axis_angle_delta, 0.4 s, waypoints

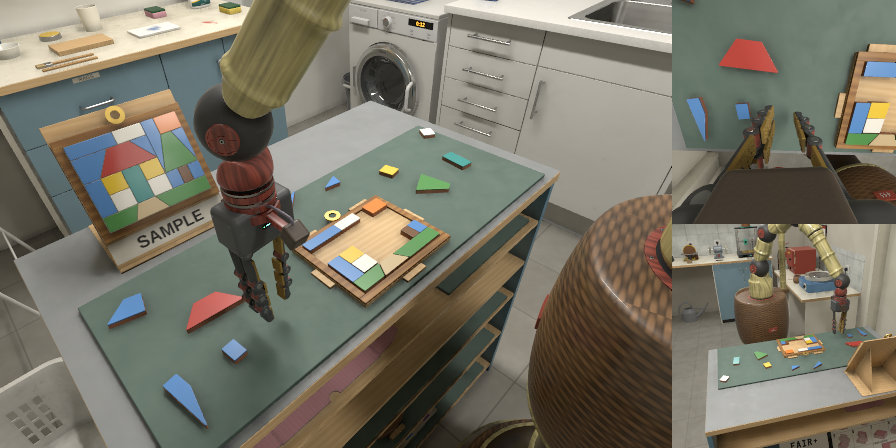R 538 265 71, 0 -1 -100, -12 -99 1, 32. Camera 205 543 545, 46 -62 -63, -82 -57 -4

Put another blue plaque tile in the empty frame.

position: 1.2 7.8 -1.3; rotation: 0.20 -0.16 0.97 2.2
